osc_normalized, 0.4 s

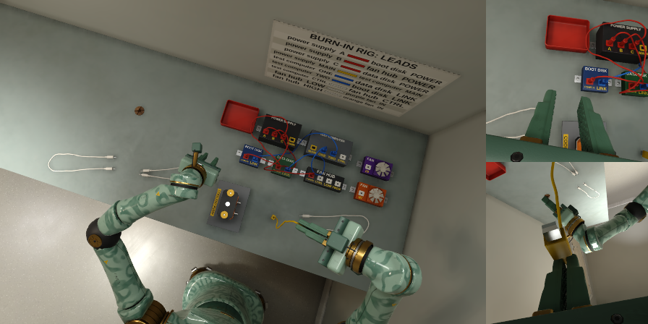R 563 -30 521, 7 86 -51, -100 9 0, 3. L 650 277 274, 57 0 -82, 0 -100 0, 26. Base. Camera 510 105 1272, 17 7 -98, 42 -91 1

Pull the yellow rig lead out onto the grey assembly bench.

[0.000, 0.000, 0.000, 0.000, 0.000, 0.000, 1.00, 0.000, 0.000, 0.000, 0.000, 0.000, 0.000, 0.53, 0.000, 0.000, 0.000]
